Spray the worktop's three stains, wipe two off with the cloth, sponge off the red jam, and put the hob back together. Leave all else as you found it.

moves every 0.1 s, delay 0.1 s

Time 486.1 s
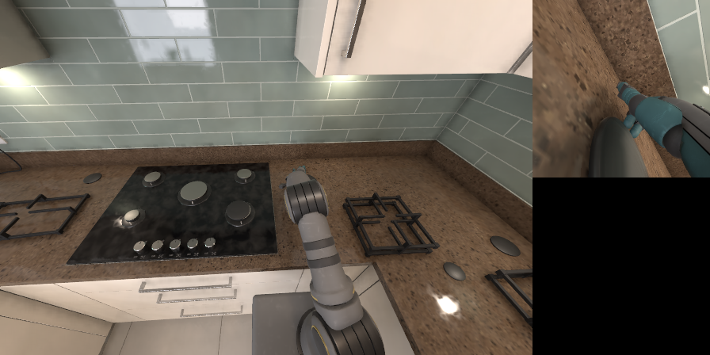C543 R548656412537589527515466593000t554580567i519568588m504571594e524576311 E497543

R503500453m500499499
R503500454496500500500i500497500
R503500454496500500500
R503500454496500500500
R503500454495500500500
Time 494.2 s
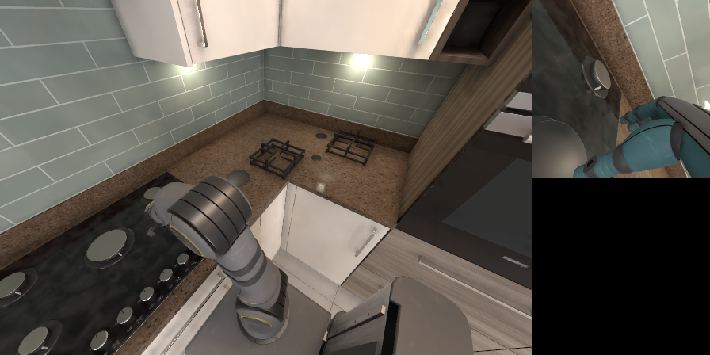C543 R416634354510591539433477570079t520497606i518588605m504589605e483549284 E445543

R501500502t495500500i500498501m500498500
R509500514497499500500t497509501i500492501m500492500
R518501528493498499500t499512501i500486501m500489500
R525501539490497499500t500511500i500488500m500489500
R528502543489496499500t500508499i500490499m500489499
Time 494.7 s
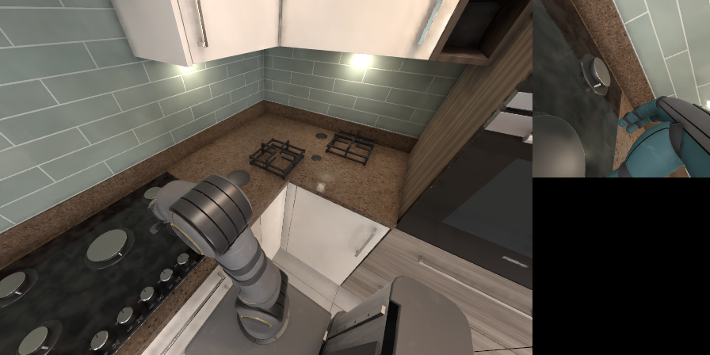C543 R419634359510593536432480570065t513501605i518577606m504581606e483549285 E445543

R528500544489496499500t500507500i500496500m500490500
R529500545490496499500t500504500i500496500m500495500
R529500547490496499500m499500500
R530500548489496499500t501513498i500490499m500497499
R534500553487495499500t500499500i500499500m500499500
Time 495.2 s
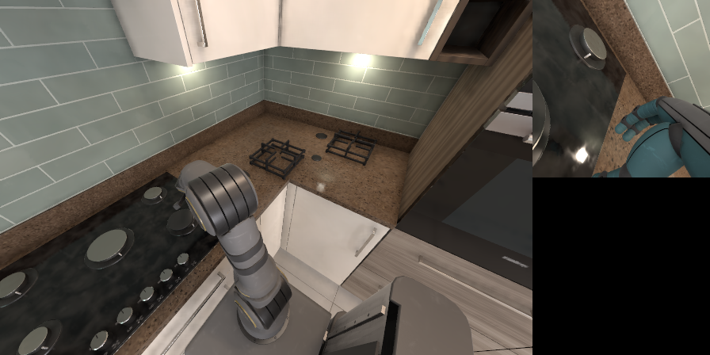C543 R428635373511596524429491569049t513509605i518570605m504571605e485550293 E445543

R538500558486495499500t500499500m500498500
R541501563484494499500
R543501566484494498500
R544502567484494498500t500499500
R544502566484494497500
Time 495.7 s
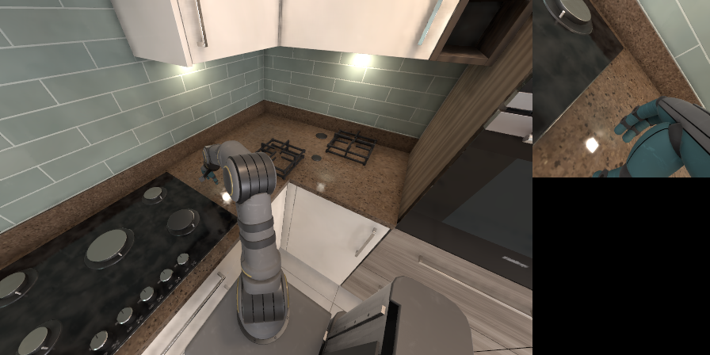C543 R442636394513599506424506565046t513511605i518568605m503569605e494558313 E445543

R541502560486495497500
R536502552488495497500
R525502535492497498500
R515501520
hold
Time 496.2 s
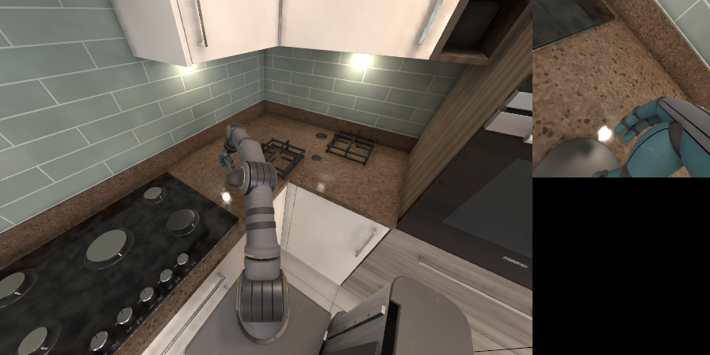C543 R456637415517598488420521557046t513510605i518568605m503569605e494580334 E445543

hold
hold
hold
R497508502498501501500
R494517504495502503500
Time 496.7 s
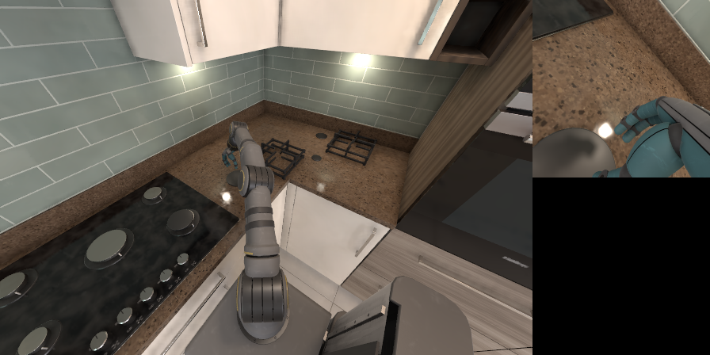C543 R458637417517598487420522557046t513510605i518568605m503569605e494584336 E445543

R492526506493502505500
R491529506492502505500
R493528504494502504500
R496524502
R504516497
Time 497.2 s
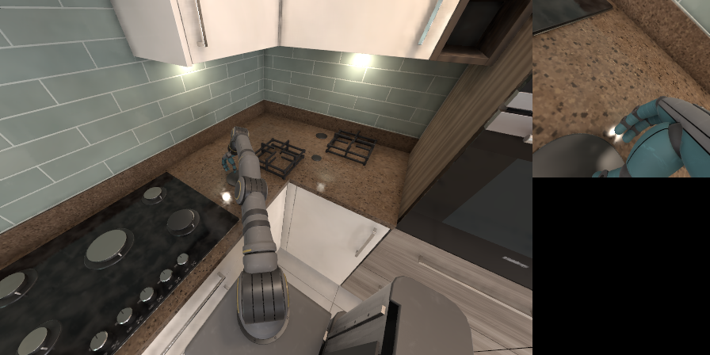C543 R455646419512597479421522557046t513510605i518568605m503569605e489599340 E445543

R512509492
R519503487
R526502481
R532502476
R537502472499500500500m500499501
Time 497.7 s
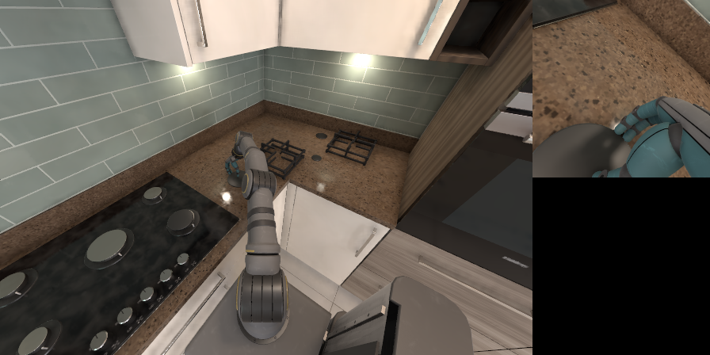C543 R460649416511597478421522557047t513510605i518569605m503570605e495591338 E445543

R540502471
R541502470m500498501
R542502470
R542502470
R541502470m500497501
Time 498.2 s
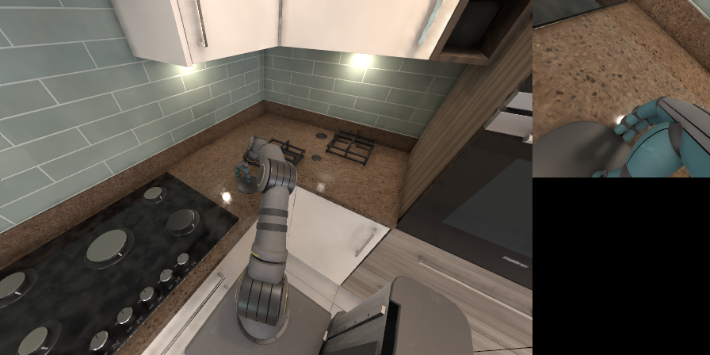C543 R475648405510597479421521557047t513510605i518569605m504570605e507576331 E445543

R541502471
R541502471i500499500
R539502472
R536502474
R527502480
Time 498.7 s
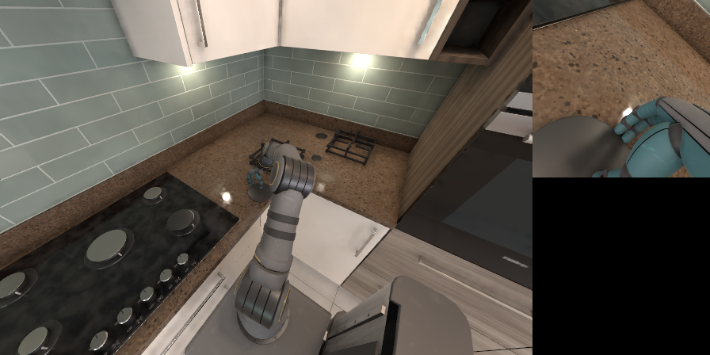C543 R491648394510597479421521557046t513510605i518569605m504568606e516566320 E445543

R517502487m500499500
R509496493500500500500
R507488495502500501500
R514487490507500505500
R523491483512499510500m500501500
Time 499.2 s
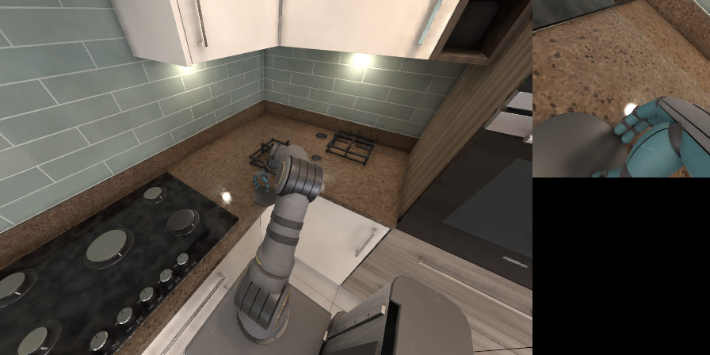C543 R496647390510597480420520557045t513510605i518568605m504567606e518564317 E445543

R532498477517499513500
R536502473519499515500
R535505474520499516500
R530506478519499517500
R522507484519499519500
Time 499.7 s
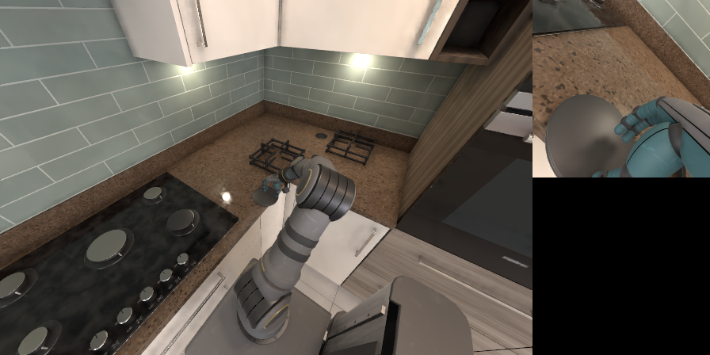C543 R507647383492600501418493557046t513510605i518568605m504568606e528560305 E445543

R516507489518500520500
R510507493517500521500
R507508495516500521500
R506508497516500521500
R505509497515500522500
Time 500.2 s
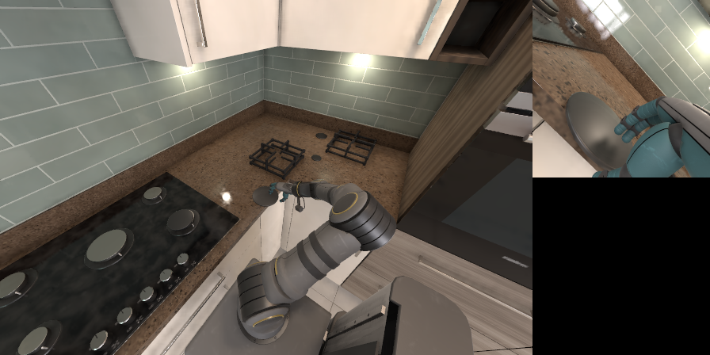C543 R512649379466591523425459552046t513510605i518568605m504569606e545569295 E445543

R504508497515501522500
R503508498515501522500
R502506499515500522500
R500505500515500522500
R499503500515500521500
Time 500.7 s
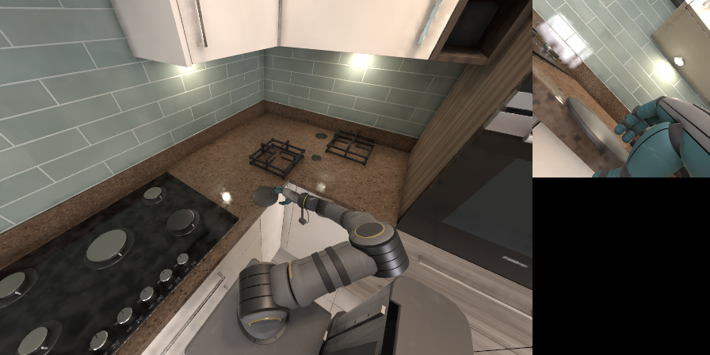C543 R513651379442571540441430541046t513510605i518568605m504569606e558587290 E445543

R498503501515500521500
R497502501515500521500
R497502502515500521500
R497502501512501517500
R498501501
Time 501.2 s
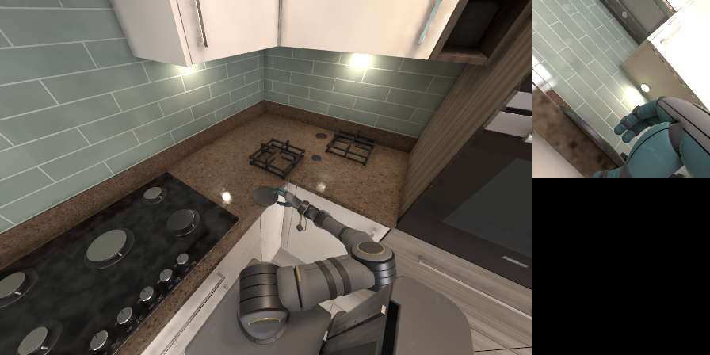C543 R512652380426544551464410525046t513510605i518568605m504569606e563606289 E445543

hold
hold
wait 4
R498499501
hold
hold
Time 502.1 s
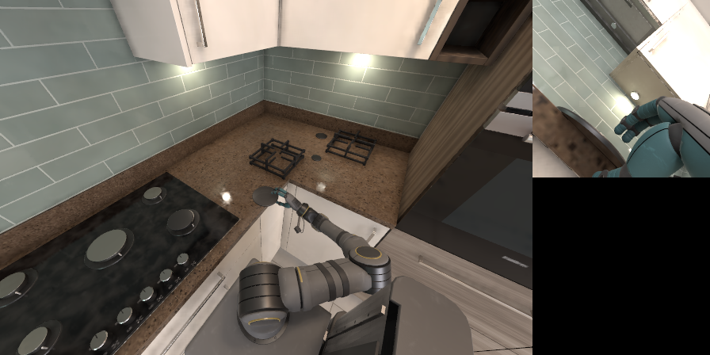C543 R511651380424536553470407521046t513510605i518568605m504569606e563612290 E445543

hold
R499500500
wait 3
R499500500500499500500
hold
hold
Re485456539
